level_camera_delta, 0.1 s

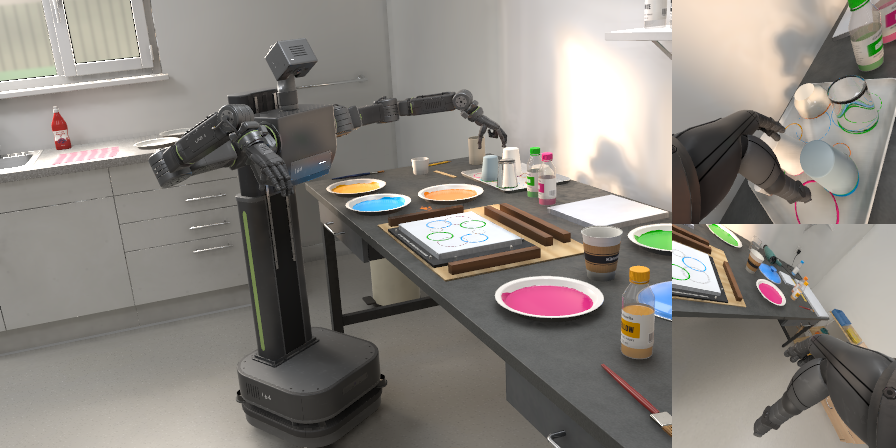R -187 393 1636, 0 100 0, 76 0 -65, 81, tips 13 -10 103, 18 89 104, 3 90 105, -11 90 102, -24 88 86. L 534 515 2522, 1 100 -2, -97 2 23, 75, tips 13 3 105, 20 -87 105, 6 -82 105, -8 -33 53, -18 -33 48. Base. Camera 645, -3 29 96, 100 9 0

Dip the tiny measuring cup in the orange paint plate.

R500500500 L525500537500480494498t500500500i500504501m500500500r500500501l500500502 B500500500
